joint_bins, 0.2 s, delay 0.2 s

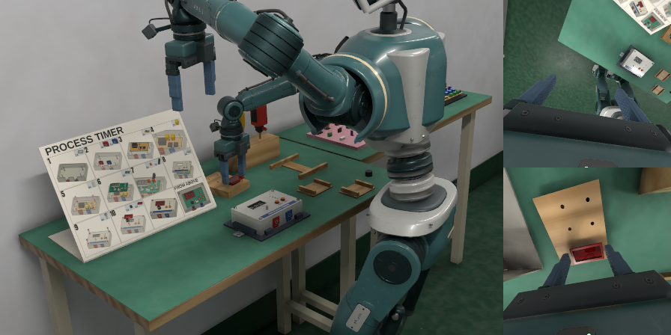R joints 70 23 -90 74 74 -77 62, 519 -111 47, 0 0 -100, -16 -99 0, 65. L joints 1 121 24 113 129 -98 33, 321 345 438, 0 0 -100, 0 -100 0, 110. Torso joints 450. Base. Camera -424 1418 818, 46 -80 -38, -87 -48 -4

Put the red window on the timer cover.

128 128 128 128 128 128 128 108 128 128 128 128 128 128 128 255 128 128 128 128
